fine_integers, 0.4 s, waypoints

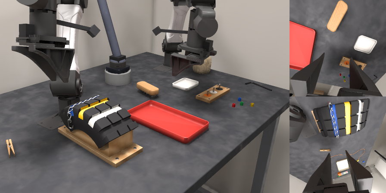R 167 -412 979, 15 -26 -95, 98 -7 18, 45. L 270 -9 910, -6 3 -100, -4 100 3, 75. Camera 717 -854 1238, -52 75 -41, 82 58 2
16665,-41187,97858,21034,19108,-889,4510,27037,-885,91049,648,-30830,-483,7500

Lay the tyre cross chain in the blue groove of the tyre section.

15752,-40611,99522,20578,18542,-1069,4510,27027,-889,91049,643,-30830,-483,7500
